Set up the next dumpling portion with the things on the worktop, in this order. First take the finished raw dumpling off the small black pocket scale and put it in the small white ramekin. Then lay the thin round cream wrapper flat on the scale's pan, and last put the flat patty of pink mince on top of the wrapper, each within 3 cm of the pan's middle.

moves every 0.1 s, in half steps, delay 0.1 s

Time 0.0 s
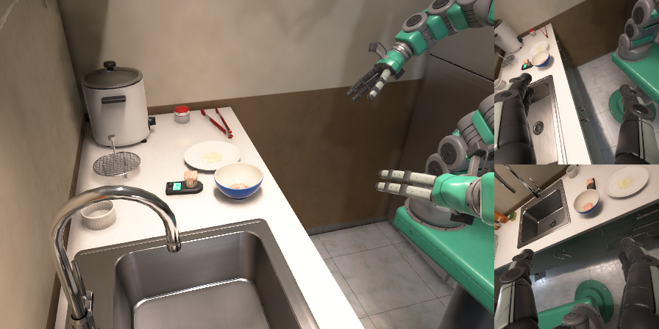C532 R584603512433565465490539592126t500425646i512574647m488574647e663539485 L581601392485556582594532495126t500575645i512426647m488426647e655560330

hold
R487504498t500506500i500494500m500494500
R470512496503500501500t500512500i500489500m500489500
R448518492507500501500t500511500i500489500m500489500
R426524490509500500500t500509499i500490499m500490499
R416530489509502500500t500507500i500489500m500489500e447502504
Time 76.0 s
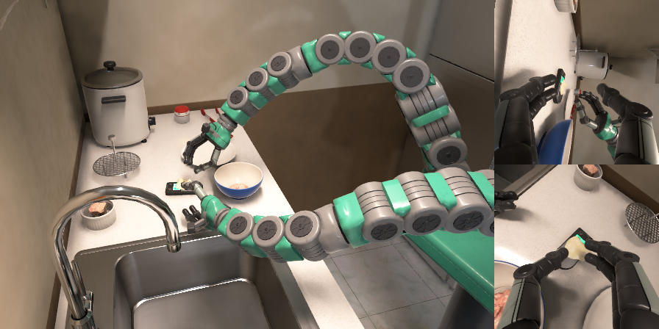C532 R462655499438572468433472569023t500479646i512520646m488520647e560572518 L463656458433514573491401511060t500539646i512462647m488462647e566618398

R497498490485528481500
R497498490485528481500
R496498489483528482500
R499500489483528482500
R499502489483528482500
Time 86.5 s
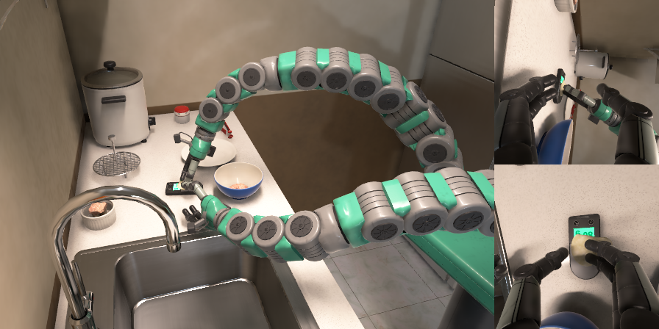C532 R456667495461590479491520598024t500479646i512520646m488520646e542581502 L463656458433514573491401511060t500539646i512462647m488462647e566618398

R504502500
R506500499
R508500498
R509502500
R510502501
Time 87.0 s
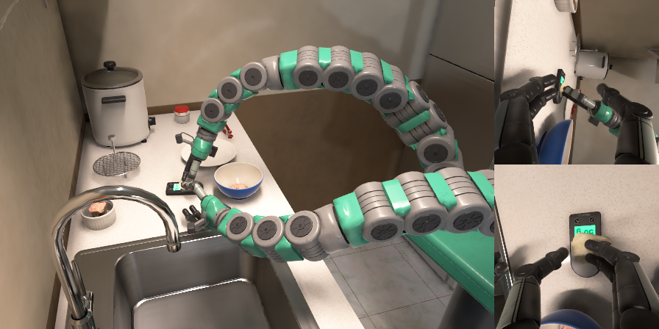C532 R458667494461590479491520598024t500479646i512520646m488520646e543580501 L463656458433514573491401511060t500539646i512462647m488462647e566618398

R509502500
R509500500
R509500500m500501501
R509500500
R508500498
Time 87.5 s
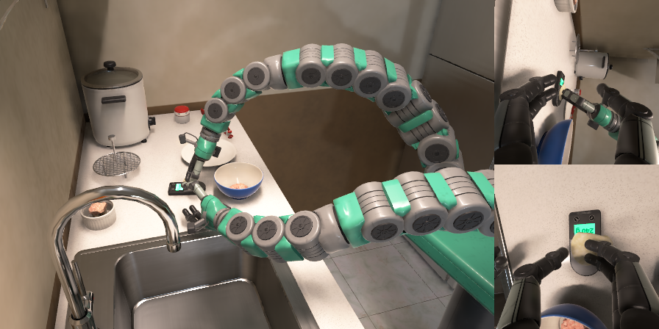C532 R460667494461590479491520598023t500479646i512520646m488519646e544578501 L463656458433514573491401511060t500539646i512462647m488462647e566618398

R506500499m500502501
R506500499m500503501
R506500499
R506502499
Rm500502501
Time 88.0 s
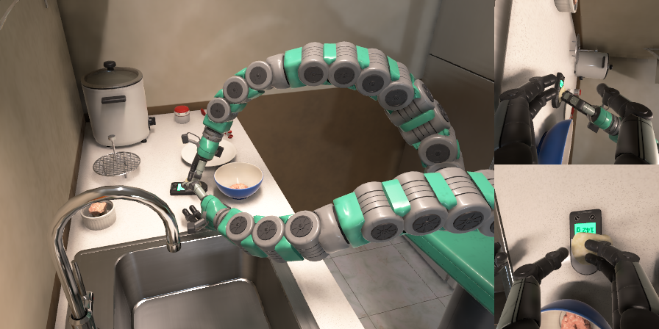C532 R462667494461590479491519598024t500479646i512520646m488520647e546577500 L463656458433514573491401511060t500539646i512462647m488462647e566618398

R502502499
hold
hold
hold
L493502517496498500500
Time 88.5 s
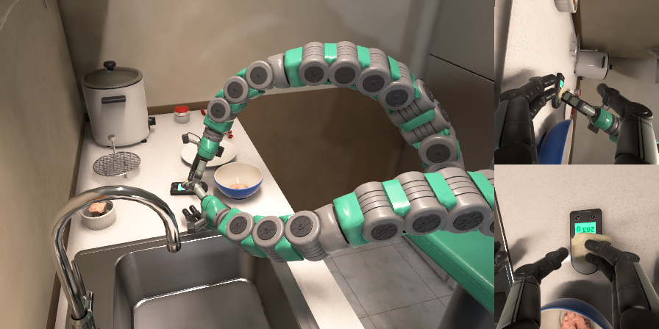C532 R462667494461590479491519598024t500479646i512520646m488520647e546577500 L463656458433514573491401511060t500539646i512462647m488462647e566618398

L485502535491498500500
L479500553486496503500
L474500560481494503500
L474502569480494504500
L472504565480494504500
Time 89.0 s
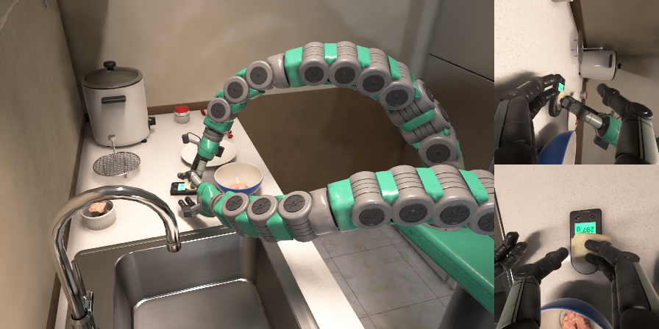C532 R462667494461590479491519598024t500479646i512520646m488520647e546577500 L458657471431522569492403523060t500539646i512462647m488462647e564618408

L472500565480494504500
L474500557482494505500
L478500551485496506500
Rm500502500 L482506542489496504500
L485506535495496503500
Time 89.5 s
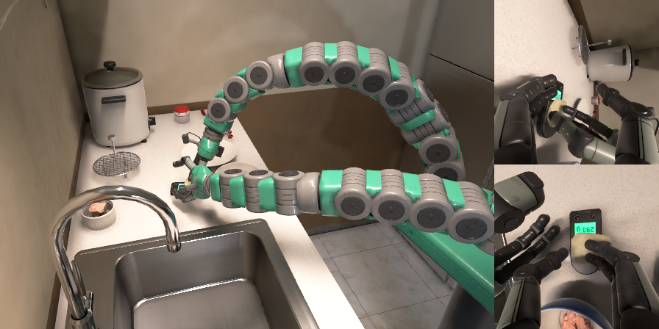C532 R462667494461590479491519598024t500479646i512520646m488520647e546577500 L452658486428531562494408539060t500539646i512462647m488462647e561624422

L486510528
L488512520
L491508512
L495512507
Rm500501501 L498514501
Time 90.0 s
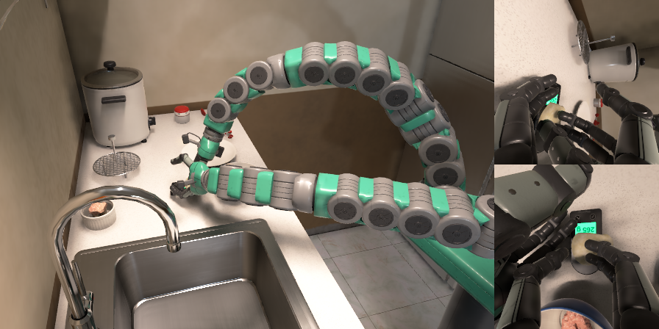C532 R462667494461590479491519598024t500479646i512520646m488520646e546577500 L449660492427531561494409540060t500539646i512462647m488462647e560632429

L500510500
L498510501
R502502499 Lm500496500
R504502498 Lm500494500
R506502499 Lm500492500
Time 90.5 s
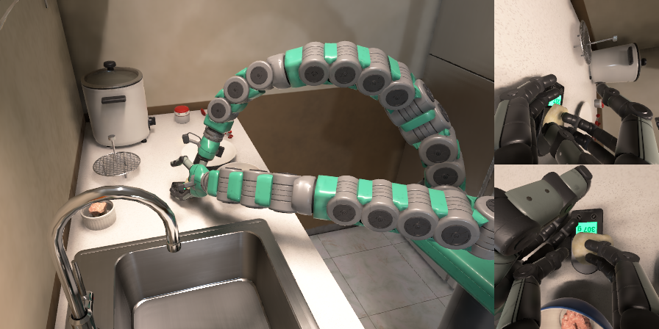C532 R463667494461590479491519598024t500479646i512520646m488520647e546577500 L449662492427531561494408540057t500539646i512462647m488467646e560634429

R506502499 Lm500491500
R506502499 Lm500490500
R508502498
R509502500 Lm500489501
R509502500t500499500 L502506504
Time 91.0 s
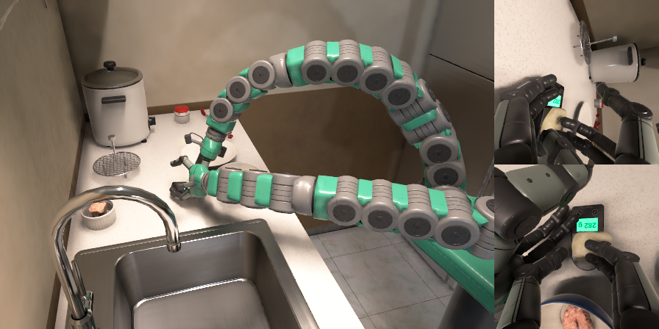C532 R464667494461590479491520598023t500479646i512520646m488520647e547576500 L449661492427531561494408540058t500539646i512462647m488466646e560634429

R508502498 Lm500489501
R506502499 Lm500489500
R504502498 L499508503m500489500
R504500498
hold
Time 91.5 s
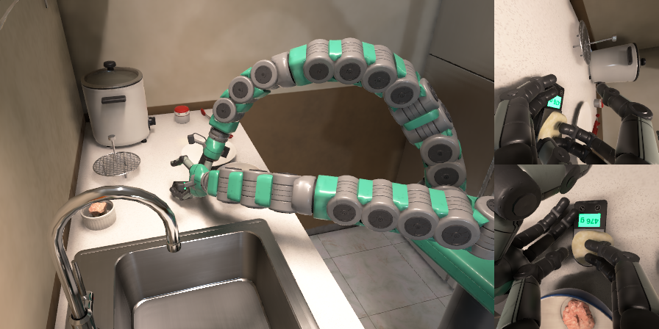C532 R467667494462590479491520598023t500479646i512520646m488519646e549575499 L449661492427531561495408540059t500539646i512462647m488463647e560634429

Lm500489500
Rm500503501
hold
L502506504
R498496501 L506500499
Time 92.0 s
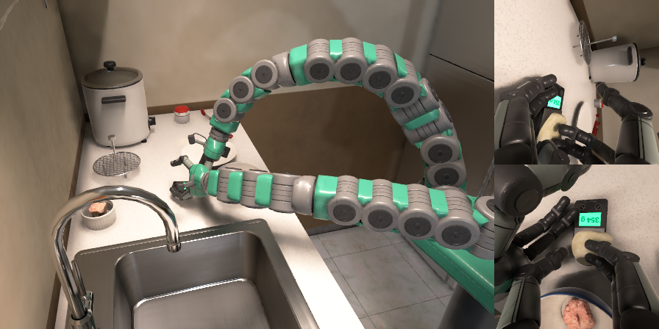C532 R467667493462590479491520598024t500479646i512520646m488519646e549575499 L449661492427531561494408540060t500539646i512462647m488463647e560634429

R496492500 L510494492
R491486500 L509492484504502498500
R485484501m500499500 L504488475507502496500
R476488502 L500492466511504494500m500499500
R467494502m500498499 L494496460516508491500m500507500
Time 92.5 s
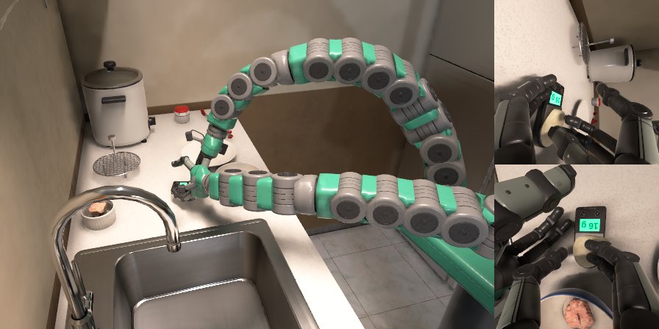C532 R465664494461590479491519598025t500478646i512520646m488521647e549574499 L451659488428530563493407536064t500539646i512462647m488453647e560628425

R467500502 L490498453520510491500m500508500
R469500501 L490498453521510493500
R480504502 L492498456519510494500m500503500
R491508500 L493500463517510493500m500502500
R498506501 L495502473513508495500
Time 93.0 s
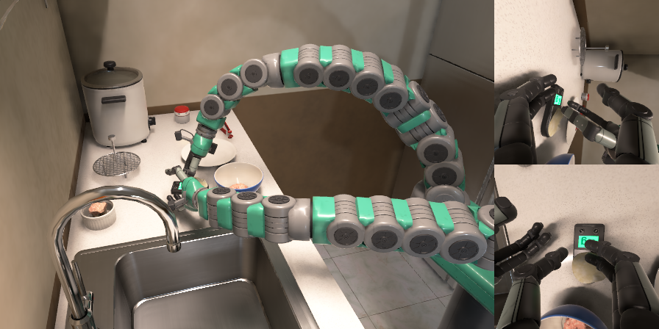C532 R457664494462590479491519598024t500478646i512520646m488520646e543579501 L449659476435523573488403521061t500539646i512462647m488461647e556635412

R502506499 L497498481508504498500
R504506500 L497504490
R504506500 L498502496503502501500
R503506501
R502506499
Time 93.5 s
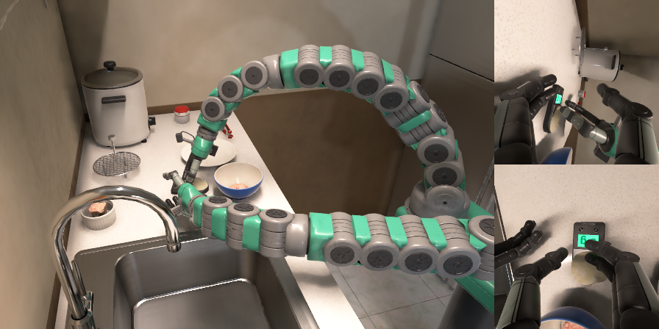C532 R458666494461590479491520598024t500478646i512520646m488520646e543579501 L448659473438521576487402516060t500539646i512462647m488462647e553644407

R502504499
R502504499
hold
R500500500
R500496500
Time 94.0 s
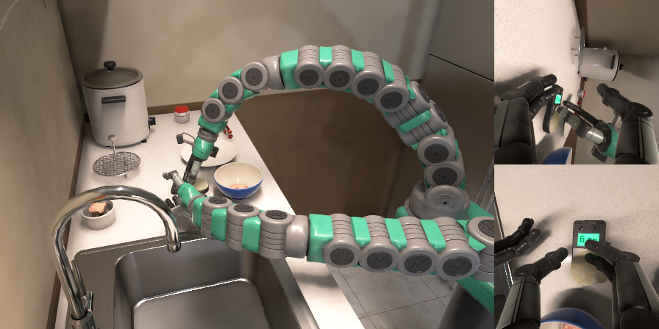C532 R458667494461590479491520598024t500478646i512520646m488519646e543579501 L448659473438520576487402516060t500539646i512462647m488462647e553645407

R498492501
R497488499
R497486499
R498490501
hold
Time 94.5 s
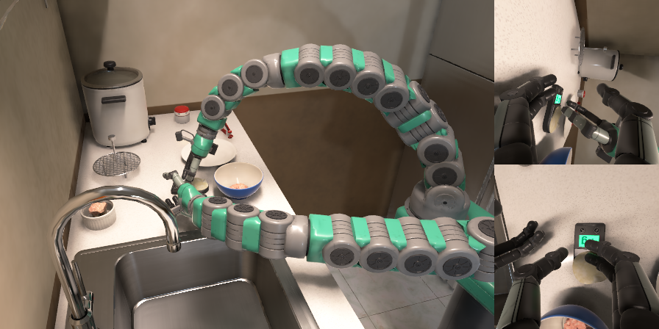C532 R458664494461590479491519598024t500478646i512520646m488519646e543578501 L448659473438520576487402516060t500539646i512462647m488462647e553645407

R500500500
hold
R500498500t500497500i500503500m500504500
R503482501t500492500i500509500m500509500
R507464501t500487500i500514500m500514500
R518446499t500488500i500513500m500513500
R531438499t500492500
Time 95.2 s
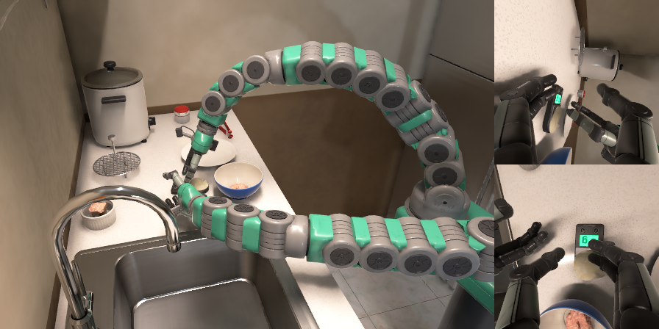C532 R458660494461590479491520598039t500471646i512527646m488527646e545576501 L448659473438520576487402516060t500539646i512462647m488462647e553645407

R545450498505502488500
R558472498512504475500
R573488496515504469500
R584496495515506469500
R584500495513506470500
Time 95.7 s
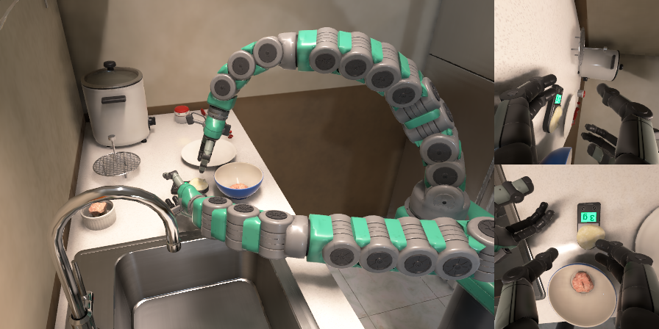C532 R470650494470594485495515599055t500463646i512535646m488536646e552567495 L448659473438520576487402516060t500539646i512462647m488462647e553645407

R578500496511504471500
R563500498512504475500e508502473
R551500497509502479500
R538502498507502485500
R526502497505502488500 L500498500
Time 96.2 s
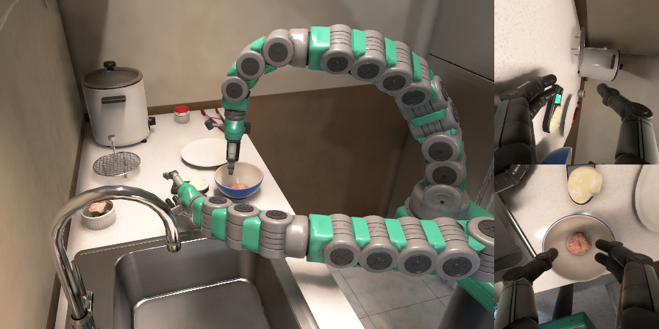C532 R491649493493600497503503600055t500463646i512536646m488536646e557564487 L448659473438520576487402516060t500539646i512462647m488462647e553645407

R512500498
R504500500 L500500500
hold
hold
R498518501
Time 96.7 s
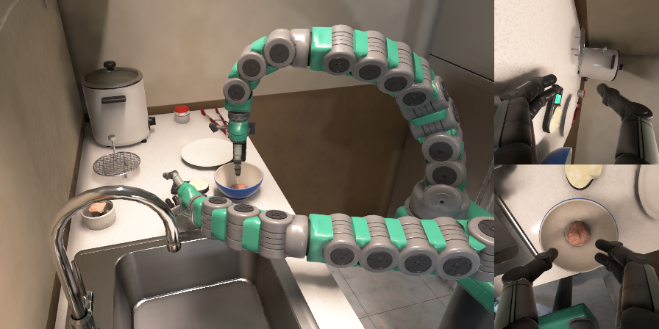C532 R496650493499600500503500600055t500463646i512536646m488536646e558564485 L448659473438520576487402516060t500539646i512462647m488462647e553644407

R498536501
R500550500
R500558500502500499500
R501556502
R501550502
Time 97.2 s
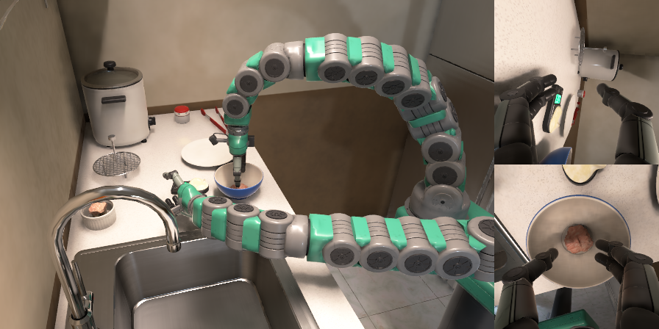C532 R496662493500600500503500600055t500463646i512536646m488536646e555568484 L448659473438520576487402516060t500539646i512462647m488462647e553644407

R501538502500500500500
R500526500t500502500i500498500m500498500
R500516500t500504499i500497500m500497500
R500510500t500502500i500498500m500498500
R500508500t500504500i500497500m500497500
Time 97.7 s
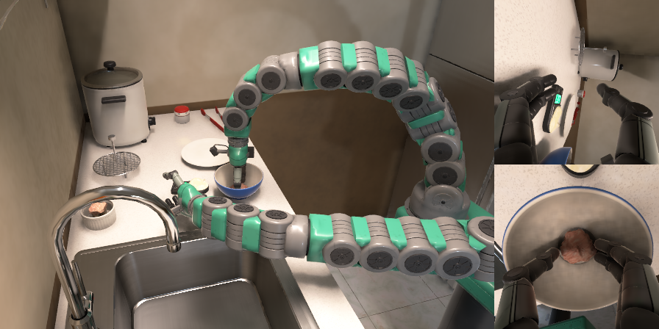C532 R496669493501600500503500600051t500466645i512534646m488534646e553573484 L448659473438520576487402516060t500539646i512462647m488462647e553644407

R500510500t500511498i500492499m500492499
R500510500t500519495i500485497m500485497
R500508500t500521493i500483496m500483496
R500506500t500523492i500481495m500480495
Ri500484496m500483496
